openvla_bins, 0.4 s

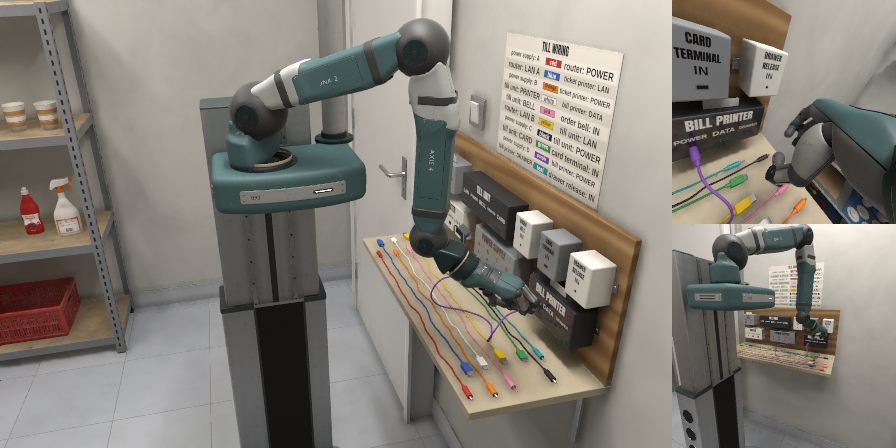R 363 175 1118, 46 71 53, 68 9 -72, 17, tips 17 24 107, 17 70 108, 7 43 74. Base. Camera 1664, -3 -91 -41

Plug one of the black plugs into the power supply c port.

128 143 126 157 163 119 45 128 128 128 128 128 128 128 128 128 128 128 128
